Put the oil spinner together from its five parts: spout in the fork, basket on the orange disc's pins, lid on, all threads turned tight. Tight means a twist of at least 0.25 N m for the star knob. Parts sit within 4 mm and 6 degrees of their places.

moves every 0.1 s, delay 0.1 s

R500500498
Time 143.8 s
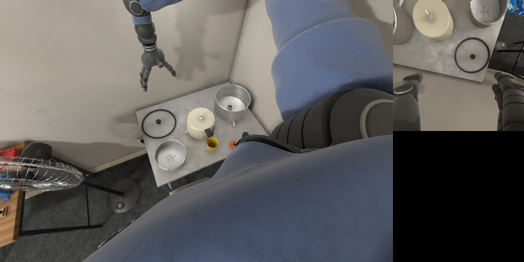C562 R446651410499600500417499445153t500408677i515590678m485590678e547528405

B500503497
B501511489
B503522477
B505533466
R497500498 B507543457
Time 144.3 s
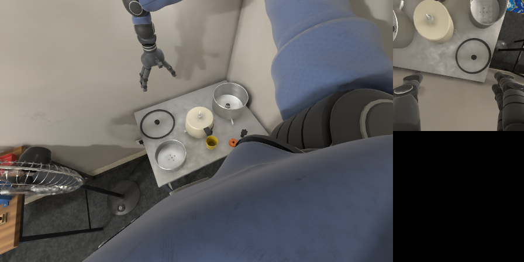C562 R445651409499600499417499445153t500408677i515590678m485590678e545528405

B508551449
B510557441
B511562436
B511565433
B512566432
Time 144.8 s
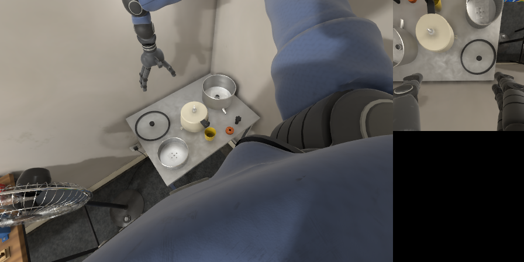C562 R445652408499600499416499445153t500408677i515590678m485590678e546528401

B511564435
B510561438
B509556442
B509550449
B507541458
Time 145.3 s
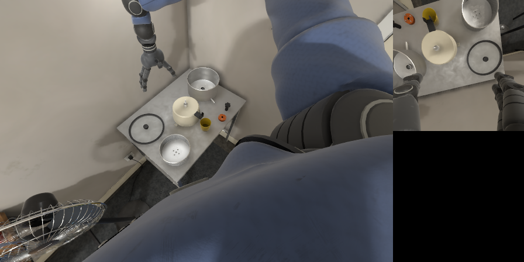C562 R445651408499600500417499445153t500408677i515590678m485590678e547527403

B505532467
B503521479
B501510491
hold
hold
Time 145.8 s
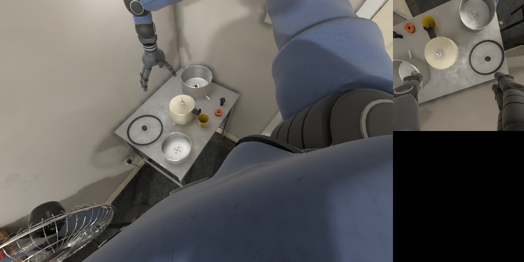C562 R446651411499600500417499445153t500408677i515590678m485590678e549528406

hold
hold
hold
hold
hold
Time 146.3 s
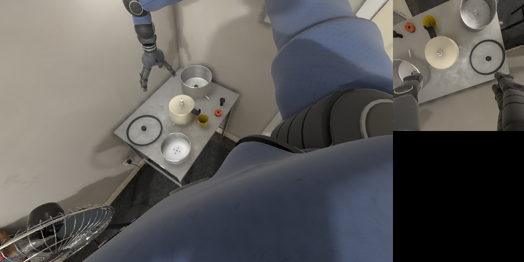C562 R445651410499600500417499445153t500408677i515590678m485590678e547528405

hold
R506505506t500506500i500494500m500494500
R512510514t500512500i500488500m500488500
R520518525t500511500i500489500m500489500
R527524534t500509499i500490499m500490499e517513501
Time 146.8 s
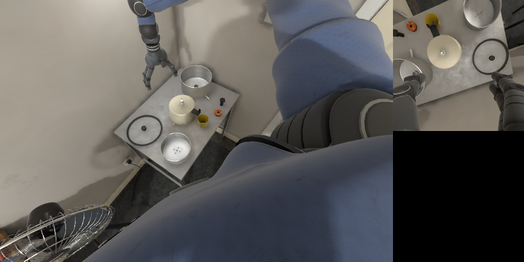C562 R449654415499600499417499445142t500417677i515581679m485581679e549529405

R533528542t500507499i500489499m500489499e520512500
R535529545t500506500i500489500m500489500
R536530545t500506500i500488500m500488500
R536530545t500507500i500487500m500487500
R535530545t500508500i500488500m500488500e508515500
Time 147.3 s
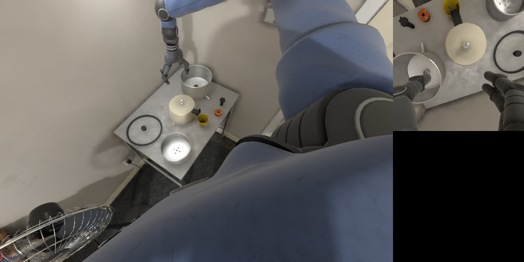C562 R467669439499600499417499445114t500428677i515564678m485564678e559537405

R536531545t500508500i500488500m500488500
R535529546t500509500i500488500m500488500
R535529546t500509500i500488500m500488500
R534529544502500499500t500509500i500488500m500488500
R531528540t500510500i500488500m500488500e492528502
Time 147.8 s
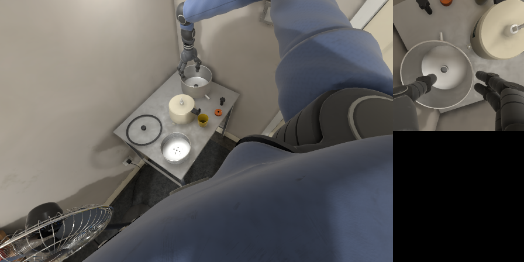C562 R486685465499600499417499445083t500441677i515546678m485546678e562545405

R524523530t500509500i500495500m500495500e494526500
R516518519t500511500i500495500m500495500
R507510508t500512500i500497500m500497500
Rt500512500i500497500m500497500
Rt500502500i500496500m500496500
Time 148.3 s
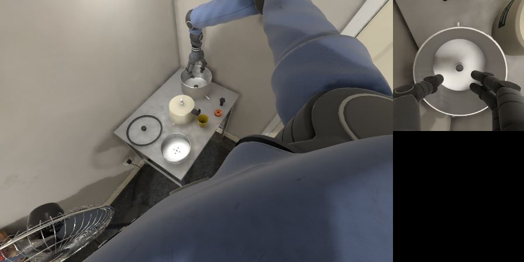C562 R495696477500600500417500445057t500457677i515536678m485536678e559557405

Rt500508498i500491498m500491498
Rt500503500i500499500m500499500
Rt500510498i500496499m500496499
Rt500500501i500504501m500504501
hold
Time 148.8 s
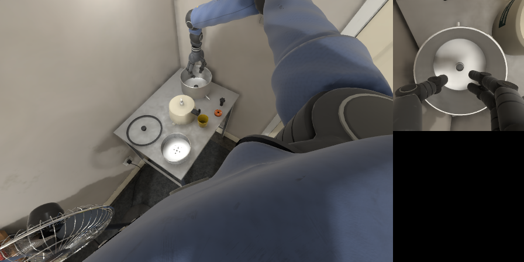C562 R495696477500600500417500445042t500467676i515531677m485531677e560557405

Ri500504501m500504501
hold
R499499498
R499499497
hold
hold
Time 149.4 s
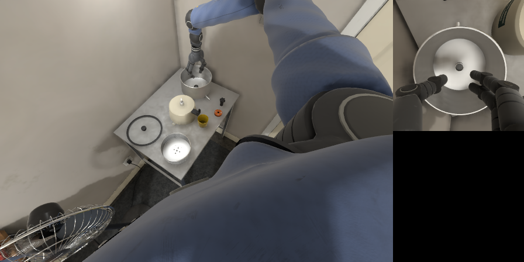C562 R495696477500600500417500445048t500464677i515535678m485535678e560557405

hold
R500511498
R499524499
R499535499
R499539499500500500500
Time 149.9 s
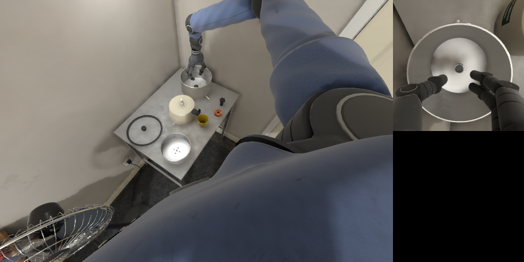C562 R495703477500600500417500445048t500464677i515535678m485535678e558560405

R499541499
R500540499e481529497
R500534498e483524497
R500525498
R500518498
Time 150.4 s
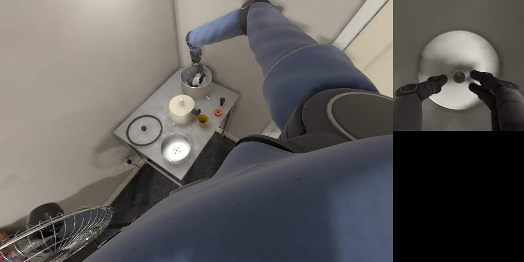C562 R495723477500600499416500445048t500464677i515535678m485535678e550574404

R500513498
R501507499
hold
R500500499
hold
hold
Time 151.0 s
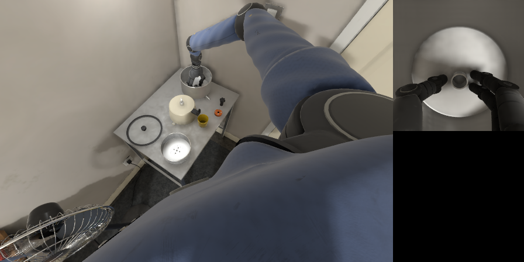C562 R495728477500600500417500445048t500464677i515535678m485535678e548578403

Rt500509500i500491500m500492500
Rt500512500i500488500m500488500
Rt500512500i500487500m500488500
Rt500503499i500498499m500498499
Rt500510496i500494497m500493497
Rt500519492i500487495m500487495
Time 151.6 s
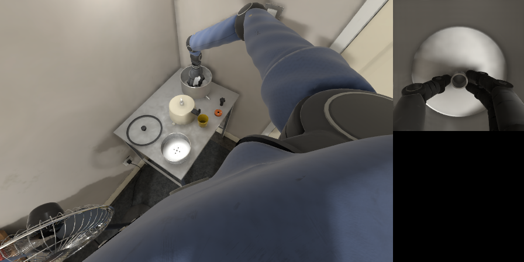C562 R495728477500600500416500445032t500472677i515526678m485527678e548578403

Rt500522490i500484494m500483494
Rt500521492
R500494498t500522492i500483495m500482495
R499485498
R498471497
R498459494500499500500
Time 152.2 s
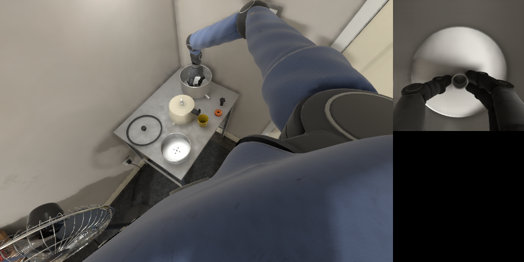C562 R495725477500600500416500445029t500475676i515525678m485526678e549576403

R497447490500498500500e516464504
R495440485500498500500
R491440479499497500500
R488446471499496500500
R484452464499495500500e515469499
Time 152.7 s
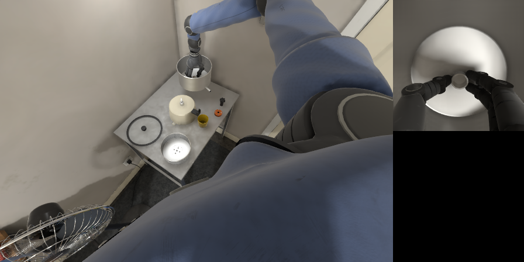C562 R492697469500600501419500441029t500475676i515525678m485526678e562558405

R483458456499494500500
R480468450499492500500
R478478445499491500500
R477487443499491499500e499491500
R477493442499492499500
